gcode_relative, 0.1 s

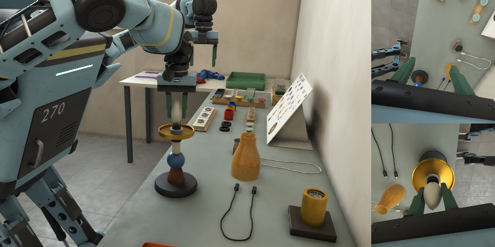R 416 108 250, 0 0 -100, -97 -22 0, 33. L 426 431 360, 1 0 -100, 100 8 1, 74. Base. Camera 656 -736 529, -23 91 -33, 97 25 2

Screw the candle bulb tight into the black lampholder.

T1 G91 G1 X0.4 Y0.2 Z-0.1 A0.0 B0.0 C-0.3 S27.7
